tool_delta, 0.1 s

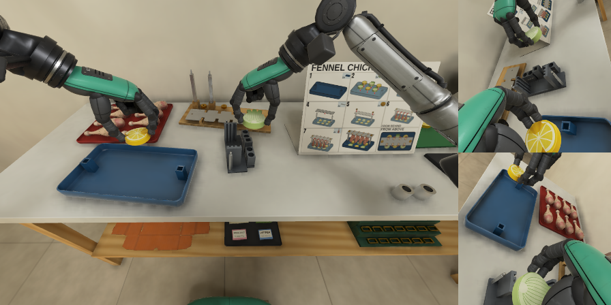R 60 223 343, 1 100 0, -96 1 29, 50, tips 15 13 124, 24 77 126, 6 79 125, -10 43 56, -22 42 51. L -201 220 285, 1 100 1, -87 1 -50, 43, tips 15 -16 125, 24 -74 125, 6 -74 126, -10 -41 64, -21 -40 58. Base. Head 0 34. Camera 426, 0 71 71, 100 0 0

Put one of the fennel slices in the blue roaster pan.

R499499500500500500485t501511499i499496499m500493498r500499500l501499500 L500499500500500500496t500497500i500501500m500501500r500500500l500500499 B499509500 E499500
